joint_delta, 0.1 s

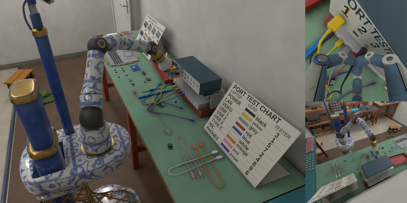R joints -72 42 -53 88 23 32 92, 611 313 976, 60 2 -80, 26 -95 17, 0, tips 0 -7 134, 6 3 131, -6 7 134. Torso joints 474. Base. Camera 25 -916 1722, 27 77 -57, 94 -35 -3

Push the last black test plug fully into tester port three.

R515511505479504509501517t500520482i479488478m524483471 B500500500
